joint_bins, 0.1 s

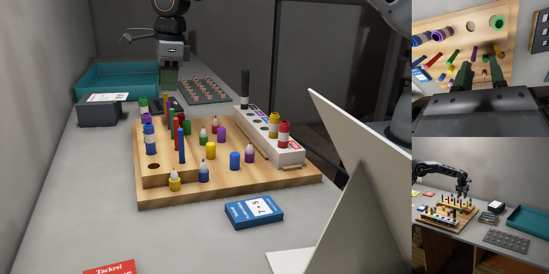R joints 27 41 73 4 61 -32, 578 -248 168, 11 1 -99, 7 -100 0, 36. Torso joints 464. Base. Camera 610 550 386, -14 -90 -42, -99 16 -2

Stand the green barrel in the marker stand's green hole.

128 144 101 127 138 128 98 128 128 128 128
